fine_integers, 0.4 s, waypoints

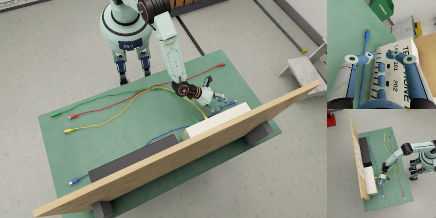R 592 388 94, 27 84 -47, 90 -4 44, 26, tips 0 -21 146, 18 11 146, -18 11 146. Base. Camera 972 -43 1018, -40 13 -91, 22 97 4
59167,38834,9374,-15125,-18808,-13552,2575,0,-2089,14632,1781,1066,14638,-1809,1065,14644,0,0,0

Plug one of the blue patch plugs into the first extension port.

58073,42002,7786,-11454,-20129,-11991,2557,0,-2081,14623,1705,990,14643,-1837,1086,14640,-4,-2,0
